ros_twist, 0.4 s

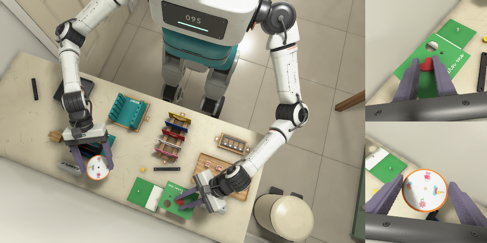R 656 -182 946, 64 32 -70, 45 -89 0, 89. L 671 146 901, 51 -52 -68, -72 -69 0, 26. Base. Camera 614 129 1789, -26 -9 -96, -33 94 0

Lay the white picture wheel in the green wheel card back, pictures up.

right_twist: {linear: {x: 0.045, y: 0.206, z: -0.038}, angular: {x: -0.01, y: -0.01, z: 0.36}}
right_gripper: {position: 0.088}
left_twist: {linear: {x: 0.000, y: 0.000, z: 0.000}, angular: {x: 0.00, y: 0.00, z: 0.00}}
left_gripper: {position: 0.016}
cmd_vel: {linear: {x: 0.000, y: 0.000}, angular: {z: 0.000}}
